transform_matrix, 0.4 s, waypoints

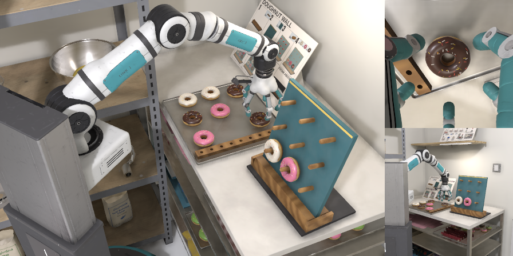R 668 -298 77, 0 0 -100, 91 -41 0, 99, tips 0 -58 146, 55 -18 147, 34 47 147, -34 46 147, -55 -18 147. Base. Camera -563 -835 1146, 62 43 -66, 54 -84 -3
matrix: 0.405 0.914 0.003 0.668 0.914 -0.405 -0.003 -0.298 -0.001 0.004 -1.000 0.077; gripper: 0.099; thumb: 0.000 -0.058 0.146; index: 0.055 -0.018 0.147; middle: 0.034 0.047 0.147; ring: -0.034 0.046 0.147; little: -0.055 -0.018 0.147
base: 0.000 0.000 0.000

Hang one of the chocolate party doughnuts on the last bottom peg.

matrix: 0.405 0.914 0.003 0.666 0.914 -0.405 -0.003 -0.298 -0.001 0.004 -1.000 0.036; gripper: 0.086; thumb: 0.000 -0.050 0.146; index: 0.048 -0.015 0.147; middle: 0.030 0.041 0.147; ring: -0.029 0.041 0.147; little: -0.048 -0.016 0.147
